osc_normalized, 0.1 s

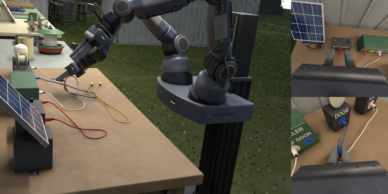R 624 -226 73, 64 -42 -64, -55 -84 0, 13. L 646 218 268, 71 0 -71, 0 -100 0, 30. Base. Camera 858 1315 502, -38 -87 -30, -92 37 9

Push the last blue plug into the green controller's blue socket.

[-0.001, 0.051, 0.000, 0.007, 0.000, 0.114, 1.00, 0.000, 0.000, 0.000, 0.000, 0.000, 0.000, 0.46, 0.000, 0.000, 0.000]
